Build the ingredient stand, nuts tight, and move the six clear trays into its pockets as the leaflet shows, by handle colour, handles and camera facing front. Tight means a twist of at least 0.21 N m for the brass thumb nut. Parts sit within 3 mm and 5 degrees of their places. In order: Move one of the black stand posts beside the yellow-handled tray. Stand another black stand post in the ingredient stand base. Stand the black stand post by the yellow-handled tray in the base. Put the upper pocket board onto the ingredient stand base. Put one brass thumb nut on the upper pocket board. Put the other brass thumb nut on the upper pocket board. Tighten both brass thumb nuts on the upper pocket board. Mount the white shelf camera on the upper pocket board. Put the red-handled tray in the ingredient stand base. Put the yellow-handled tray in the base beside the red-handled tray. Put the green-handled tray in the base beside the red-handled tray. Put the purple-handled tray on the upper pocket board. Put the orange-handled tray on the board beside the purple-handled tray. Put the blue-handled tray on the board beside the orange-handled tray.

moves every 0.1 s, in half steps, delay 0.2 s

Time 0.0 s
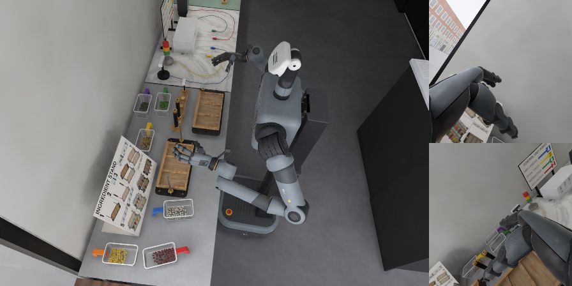C556 R522779570430528435435513575096t517487622i529606624m506607625r482607621e629787520 L480774428440512579575544550096t517513622i529394624m506393625r482393621e597777352

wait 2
Rr501490501
Rr504458495
Rr505437468
Rr504448448
Rr501476454
Rr500496476
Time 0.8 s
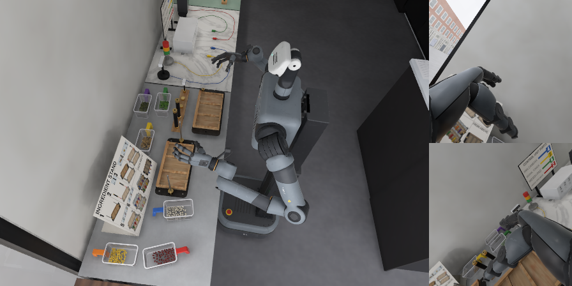C556 R522779570430528435435513575096t517487622i529606624m506607625r487551604e629787520 L480774428440512579575544550096t517513622i529394624m506393625r482393621e597777352

Rr500500492
hold
L505502496
L513504489
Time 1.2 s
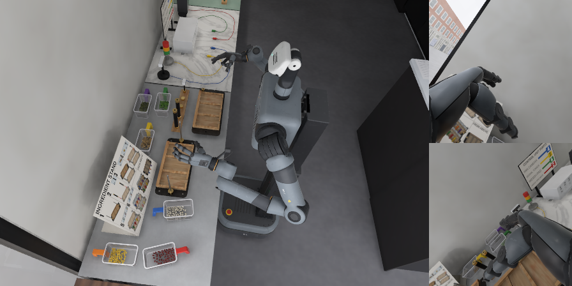C556 R522779570430528435435513575096t517487622i529606624m506607625r487540568e629787520 L480774428440512579575544550096t517513622i529394624m506393625r482393621e597777352

L528516479
L544530472
L556546465
L567556462
